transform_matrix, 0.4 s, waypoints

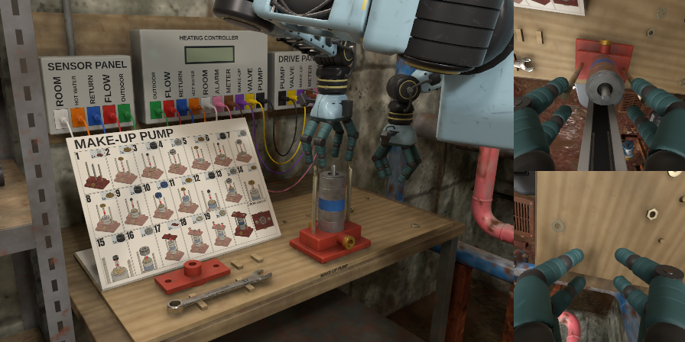R 358 -330 126, 1 0 -100, 100 2 1, 33, tips 18 -25 131, 19 25 131, -19 25 132, -19 -24 131. L 384 -48 223, 0 0 -100, -14 -99 0, 67, tips 18 42 131, 19 -41 131, -19 -42 131, -19 42 131. Base. Camera -110 757 464, 63 -73 -28, -76 -65 0
right matrix: -0.020 1.000 0.008 0.358 1.000 0.020 0.001 -0.330 0.001 0.008 -1.000 0.126; gripper: 0.033; thumb: 0.018 -0.025 0.131; index: 0.019 0.025 0.131; middle: -0.019 0.025 0.132; ring: -0.019 -0.024 0.131
left matrix: 0.991 -0.136 0.003 0.384 -0.136 -0.991 -0.001 -0.048 0.003 0.001 -1.000 0.223; gripper: 0.067; thumb: 0.018 0.042 0.131; index: 0.019 -0.041 0.131; middle: -0.019 -0.042 0.131; ring: -0.019 0.042 0.131
base: 0.000 0.000 0.000

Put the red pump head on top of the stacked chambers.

right matrix: -0.020 1.000 0.008 0.358 1.000 0.020 0.000 -0.329 0.000 0.008 -1.000 0.126; thumb: 0.018 -0.024 0.132
left matrix: 0.906 0.423 0.003 0.430 0.423 -0.906 0.000 0.029 0.003 0.002 -1.000 0.222; gripper: 0.068; index: 0.019 -0.042 0.131
